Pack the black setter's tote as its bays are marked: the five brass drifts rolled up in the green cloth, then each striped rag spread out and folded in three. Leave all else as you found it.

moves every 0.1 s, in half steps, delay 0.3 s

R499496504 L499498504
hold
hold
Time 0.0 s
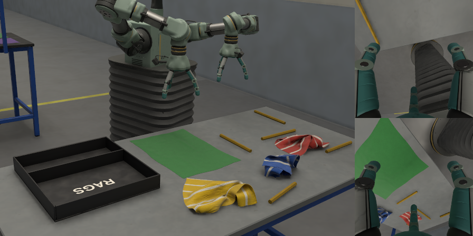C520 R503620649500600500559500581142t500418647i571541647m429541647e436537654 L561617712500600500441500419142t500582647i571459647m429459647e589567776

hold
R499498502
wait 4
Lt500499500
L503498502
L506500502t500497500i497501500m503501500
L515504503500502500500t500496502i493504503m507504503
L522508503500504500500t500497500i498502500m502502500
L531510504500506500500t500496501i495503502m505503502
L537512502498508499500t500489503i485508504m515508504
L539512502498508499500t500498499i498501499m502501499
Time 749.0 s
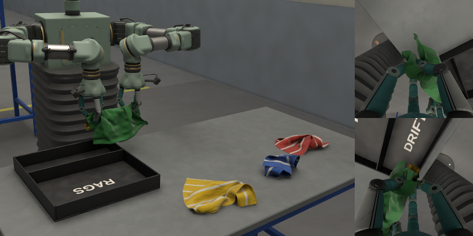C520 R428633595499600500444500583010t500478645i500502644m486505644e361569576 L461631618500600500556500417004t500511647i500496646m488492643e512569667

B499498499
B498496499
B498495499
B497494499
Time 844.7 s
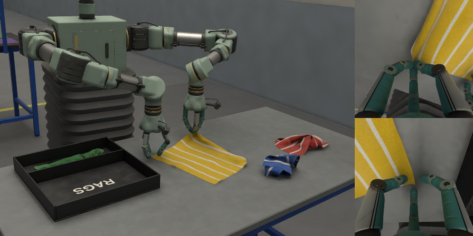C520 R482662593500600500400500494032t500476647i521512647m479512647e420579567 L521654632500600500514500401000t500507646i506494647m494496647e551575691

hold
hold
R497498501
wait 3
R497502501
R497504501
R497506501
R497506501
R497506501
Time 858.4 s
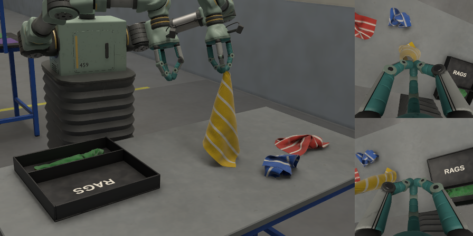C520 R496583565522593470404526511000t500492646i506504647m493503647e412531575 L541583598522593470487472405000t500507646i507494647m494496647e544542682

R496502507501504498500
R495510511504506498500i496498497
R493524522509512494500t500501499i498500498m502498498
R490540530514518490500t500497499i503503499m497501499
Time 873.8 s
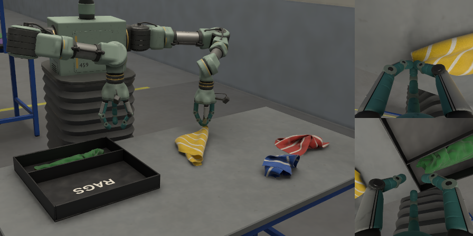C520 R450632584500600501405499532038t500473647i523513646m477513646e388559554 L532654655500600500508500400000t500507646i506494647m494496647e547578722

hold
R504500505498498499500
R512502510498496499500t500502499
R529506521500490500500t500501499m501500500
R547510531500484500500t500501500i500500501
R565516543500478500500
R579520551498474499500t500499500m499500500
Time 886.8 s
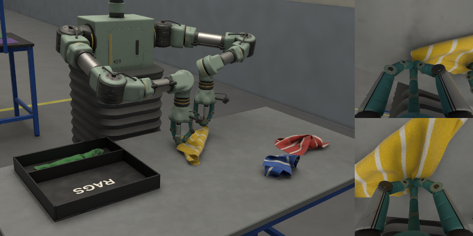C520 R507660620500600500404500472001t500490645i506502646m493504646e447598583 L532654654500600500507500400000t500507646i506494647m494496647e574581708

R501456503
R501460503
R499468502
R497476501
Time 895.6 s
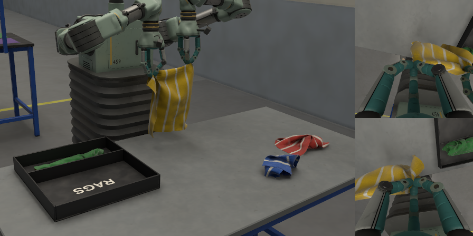C520 R478595616503600493402505519001t500490645i506502645m493504646e430556572 L512586641504600494480495402000t500507646i507495647m494496647e562537690

R491506511506540502500 L492504509505514503500
R492506509506538502500 L492504509505512503500
R493506507504532501500 L493504507506512502500
R494504506504524501500e497508498 L494502506
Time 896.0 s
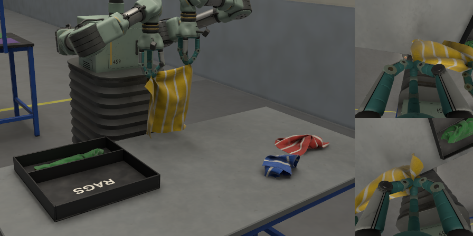C520 R477596617501600497407502538001t500490645i506502645m493504646e431559572 L511587642502600497475497403000t500507646i507495647m494496647e562538690

R494502506503516499500 L495500504502506501500
hold
R496498502
R497498501500502500500 L498498503
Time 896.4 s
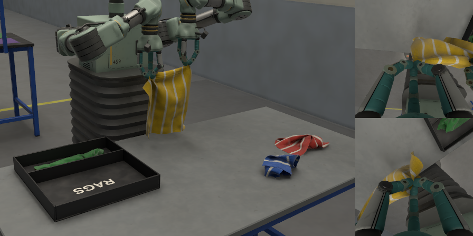C520 R477597619500600499415501553001t500490645i506502645m493504646e431562572 L511588643501600500469500405000t500507646i507495647m494496647e562539689

hold
hold
hold
hold
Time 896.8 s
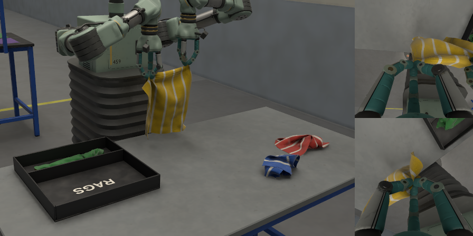C520 R476597619501600500417501556001t500490645i506502645m493504646e431562572 L510588644500600499468500405000t500507646i507495647m494496647e562539689

hold
hold
hold
hold
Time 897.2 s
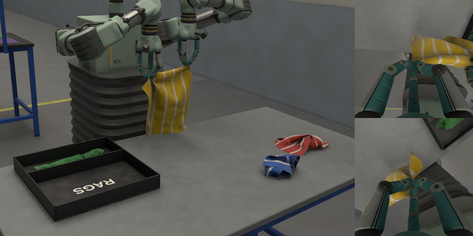C520 R476597619500600500417501556001t500490645i506502645m493504646e431562572 L510588644500600499468500405000t500507646i507495647m494496647e562539690

hold
hold
R503498495 L502498494
R510498485498500499500 L510498485499500497500
R523496468497500498500 L522498466498498496500
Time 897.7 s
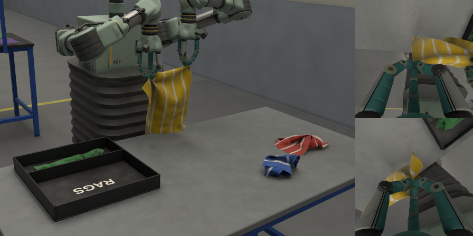C520 R476597619500600500417501556001t500490645i506502645m493504646e431562572 L510588644500600499468500405000t500507646i507495647m494496647e562539690

R535496449493500496500 L535498449493496496500
R547496431493500493500 L547498431492494495500
R558496418491500492500 L558498418490494493500
R562494412489500491500 L562498412488494492500
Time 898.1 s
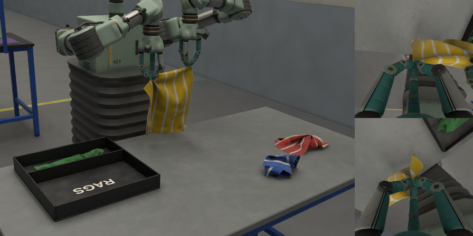C520 R480597614501600498417502556001t500490645i506502645m493504646e430560571 L514588639501600498469499405000t500507646i507495647m494496647e562539689

R564494408488500492500 L566498409488494492500
R564496408488500492500e507492504 L566498409488494492500
R564496408488502492500e513496506 L566498409489494491500
R563496410489500491500e519500508 L565498411489494491500
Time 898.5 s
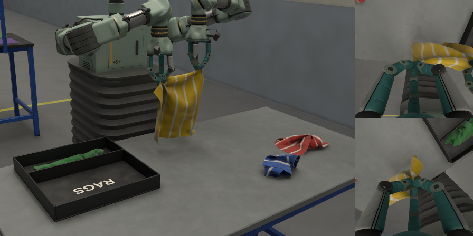C520 R490597600505600493417508555001t500490645i506502645m493504646e428557571 L524588625505600493472495404000t500507646i507495647m494496647e561539686

R562496412489500491500e521498509 L564498413488494492500
R560496415488500492500e524500511 L560498415488494492500
R558496418488500492500 L558498418488496492500
R556496422488500492500 L555498423488496492500
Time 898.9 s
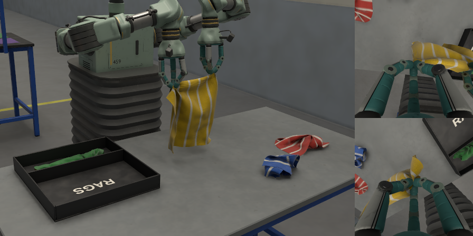C520 R501596585509599488418515555000t500490645i506502645m493504646e430556572 L535589610509599488475490404000t500507646i507495647m494496647e558539681

R550498427490500493500 L551502428490496493500
R538514446492500495500 L538516449492492495500
R522532466 L521534471495490497500
R507548490 L502548497496490499500
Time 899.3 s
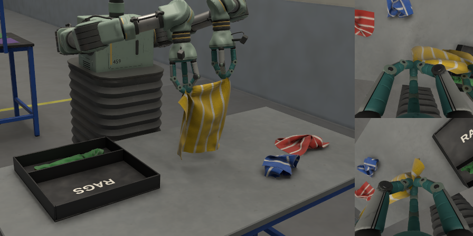C520 R511596571513598482418521553001t500490645i506502645m493504646e435555575 L545589596513598482477486404000t500507646i507495647m494496647e556540674

R493552507501500498500 L489552514499492502500
R483550522502500501500 L480552527501494503500
R478546531503500502500 L473550535502496504500
R473544537505498503500 L468548541504496505500
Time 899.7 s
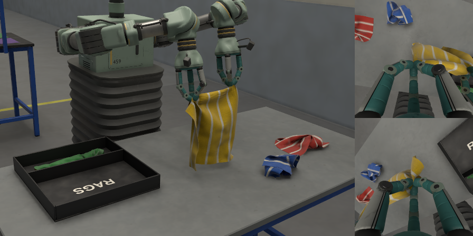C520 R514603567514597480418523553001t500490645i506502645m493504646e436560574 L547596593515597481482484403000t500507646i507495647m494496647e556545673

R470544538505498503500 L468548546505498503500
R469542540505496503500 L466548545505498503500
R468542541507496504500 L465550546505498503500
R468542541506496506500e490538493 L465548546507498504500
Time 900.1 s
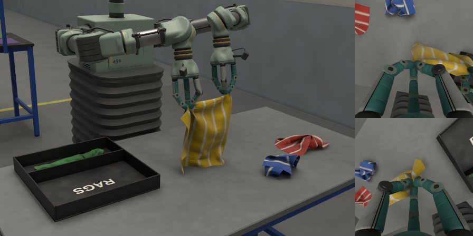C520 R510611573513598483418520553001t500490645i506502645m493504646e434565572 L543604599513598483485485402000t500507646i507495647m494496647e560549675

R467544543506498506500e490544493 L464550548507498504500
R467544543506498506500e492542495 L463550550506498506500
R466544545507498504500 L463550550506498506500
R466546545507496504500 L463552550506498506500
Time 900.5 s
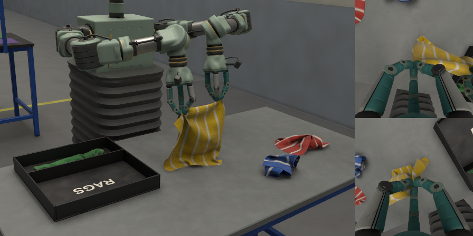C520 R506617578511598486416517552001t500490645i506502645m493504646e432569571 L538611606512598486486487402000t500507646i507495647m494496647e562553677

R466546545507496504500 L463552550507498504500
R467546543506496506500 L463552550507498504500
R467546543506496506500 L463552550507498504500
R467546543506496506500 L463552550507498504500
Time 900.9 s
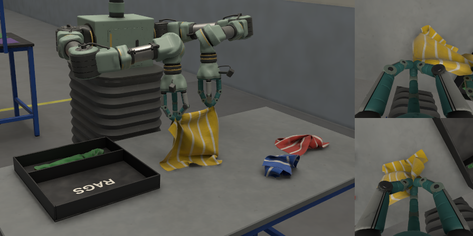C520 R501625585509599489415513551001t500490645i506502645m493504646e430575570 L532620613509599489487490401000t500507646i507495647m494496647e564558679

R467546543507496504500 L465552551507498504500
R467544543 L463550550507498504500
R467544543505498503500 L463550550505498503500
R467540543507498504500 L463548550504498505500
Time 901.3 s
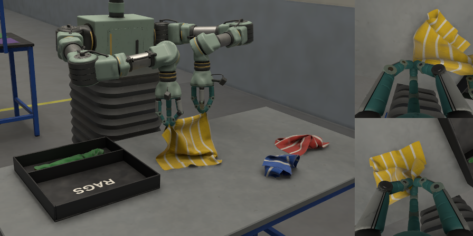C520 R495634593505600493413508549001t500490645i506502645m493504646e428583570 L526630622506600493488494401000t500507646i506495647m494496647e566565681

R467536543507498504500 L463546550506498506500
R467528543507498504500 L463542550506500506500
R468522541506498506500 L462540551507500504500
R470518538506500506500 L464534548507500504500
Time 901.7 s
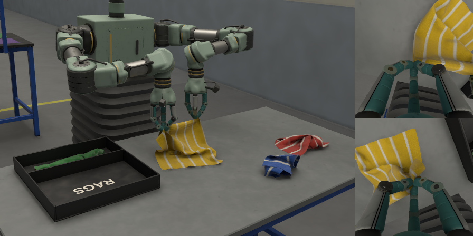C520 R490641600503600496413505548001t500490645i506502645m493504646e426589570 L520639630504600496490496401000t500507646i506495647m494496647e567571682

R474514533 L470528543
R481510526503500502500 L477520532505500503500
R485506519503500502500 L483514522
L490508512
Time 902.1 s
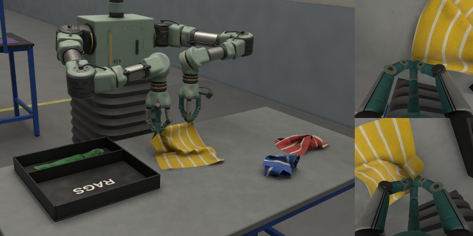C520 R486644606501600499412501548001t500490645i506502645m493504646e426591570 L515644637501600499490499401000t500507646i506495647m494496647e567575682

hold
hold
hold
hold
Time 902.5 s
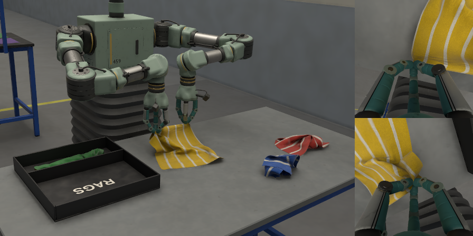C520 R484646609500600500412500548001t500490645i506502645m493504646e425593570 L513647641500600501490501401000t500507646i506495647m494496647e567578683

R498498503500498500500 L498498503
R496498507499496502500 L497498505
R493498510498492506500 L493502507
R490496515498488511500 L492504509
R487496520499486516500 L490508512
R485498523498482518500 L489508514
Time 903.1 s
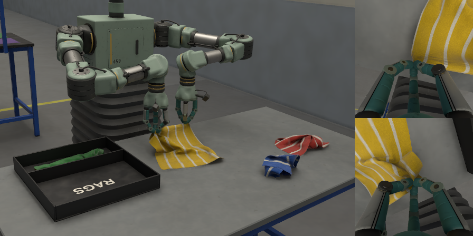C520 R483646609499600500412499547001t500490645i506502645m493504646e426593571 L512647641500600501490501401000t500507646i506495647m494496647e567578683

R484498525497480519500 L487510516
R483498527497480519500 L487510516
R481498529497480522500 L487510516
R483498527499480521500 L487510516
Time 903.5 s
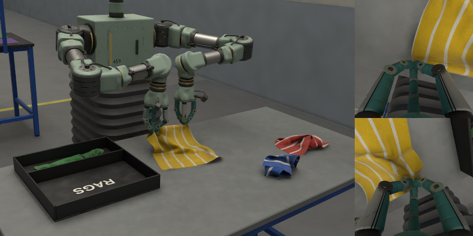C520 R481646612491600499409492540000t500490645i506502645m493504646e430591572 L511649643500600501490501401000t500507646i506495647m494496647e567579683

R481498529499478521500 L487510516498500499500
R483498527497478519500 L486510515
R484496525497480519500e537494520 L487510513
R486498522498484518500e531494515 L490508512
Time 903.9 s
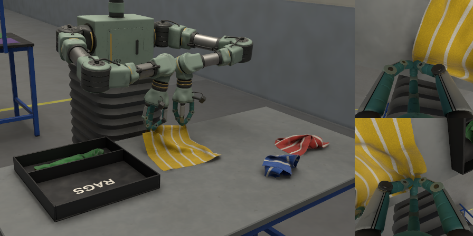C520 R478646616479598496406481529000t500490645i506502645m493504646e436587574 L509651645500600501490501401000t500507646i506495647m494496647e567581683

R489498517498488513500 L491506511
R491498511499492509500
R493496507
hold
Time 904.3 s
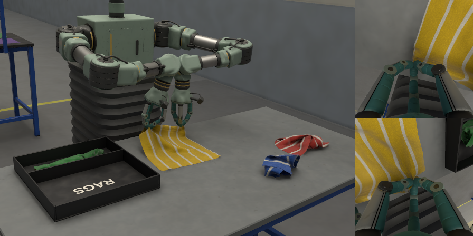C520 R476646620470595492406472519000t500490645i506502645m493504646e442586577 L508653647500600500490500401000t500507646i506495647m494496647e567583682

R496498502
hold
hold
R499502502 L499500502
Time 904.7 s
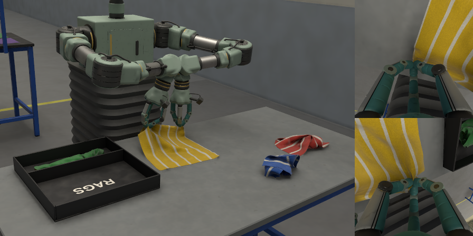C520 R475646621467594490406469517000t500490645i506502645m493504646e444585578 L507653648500600500490500401000t500507646i506495647m494496647e567584682

R500504500 L499502502
R503510499503500499500 L502504501500498500500
R504516498504500501500 L504506501
R507522497504500501500 L508508498
R512524496506498502500 L514510497
R518524495 L518510495
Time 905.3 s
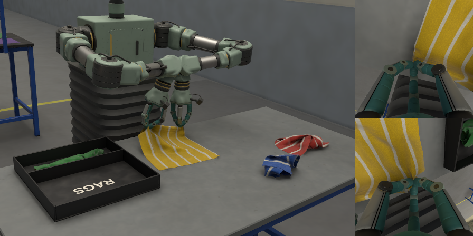C520 R476647621467594491406469517000t500490645i506502645m493504646e444585578 L508654648500600500490500401000t500507646i506495647m494496647e567584682

R523520494504496501500 L523510494
R527518491504496501500 L525508495
R527516491506496499500 L526508493
R527516491506496499500 L525508495
